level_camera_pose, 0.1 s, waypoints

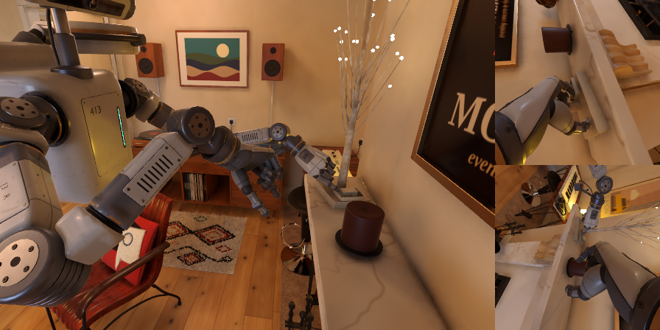R 48 270 460, 54 81 -22, 40 -2 92, 36, tips 15 11 124, 15 82 125, 6 44 74, -10 40 66, -21 39 59. L 259 370 738, 72 68 16, -22 1 98, 41, tips 12 -9 124, 13 -87 125, 7 -44 65, -10 -41 58, -21 -41 53. Camera 408, 0 39 92, 100 -1 0
R512568365554581478540498592036t500500500i500500500m500500500r500500500l500500500 L565592435572568516478501598041t500500500i500500500m500500500r500500500l500500500

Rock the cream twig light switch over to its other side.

R512568365554581478540499592036m500501499r500500499 L565595434571569516478500598026t503485499i503516500m500499499r500500499l500499499
